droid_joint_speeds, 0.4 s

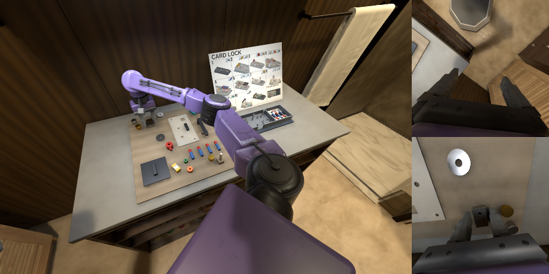R joints 80 38 108 57 -64 -118 83, 641 -327 37, 0 0 -100, 43 90 0, 40. L joints 148 49 57 115 93 109 -161, 408 190 228, 0 0 -100, 0 100 0, 94. Torso joints 697. Base. Head -53 49. Camera 97 -62 549, 39 -52 -76, -80 -60 0

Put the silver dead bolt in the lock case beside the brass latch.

[0.00, 0.00, -0.02, 0.00, -0.01, 0.03, -0.02, 0.57, 0.00, 0.00, 0.00, 0.00, 0.00, 0.00, 0.00, 0.00, 0.000, 0.000, 0.000, 0.000, 0.00, 0.00]
